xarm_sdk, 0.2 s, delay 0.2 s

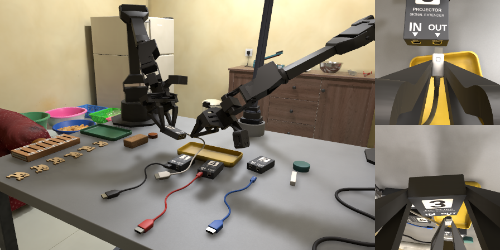R 277 -194 851, 21 46 -86, -98 13 -17, 44. L 280 -100 840, -1 -73 -68, -97 17 -17, 10. Camera 1028 235 1122, -86 -42 -29, -44 90 1
right.set_servo_cartesian([277.4, -194.1, 850.7, -168.9, 28.5, -92.5])
right.set_gripper_position(568)
left.set_servo_cartesian([280.4, -100.1, 839.5, -166.1, -45.3, -109.6])
left.set_gripper_position(124)

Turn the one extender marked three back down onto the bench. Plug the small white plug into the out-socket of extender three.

right.set_servo_cartesian([287.6, -197.3, 850.0, -169.1, 34.7, -89.9])
right.set_gripper_position(513)
left.set_servo_cartesian([285.8, -98.8, 836.0, -168.8, -44.0, -105.0])
left.set_gripper_position(66)
